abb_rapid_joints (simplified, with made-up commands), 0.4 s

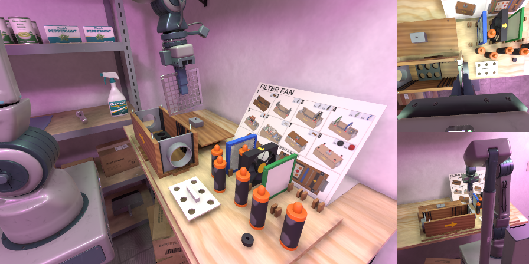R joints 10 -1 15 110 -1 65 8, 457 34 300, 11 -1 -99, -4 -100 0, 3. Torso joints 591. Base. Camera 210 -458 416, 46 78 -42, 85 -53 -4
MoveAbsJ [9.6,-0.9,14.8,110.2,-0.8,64.6,7.6], v10, fine, tool0;
g_MoveTo 3.1;
Set_torso [591.4];
Set_base [0.0,0.0,0.0];

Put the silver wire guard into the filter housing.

MoveAbsJ [3.7,-4.9,21.0,114.5,-0.9,62.8,19.9], v300, fine, tool0;
g_MoveTo 0.5;
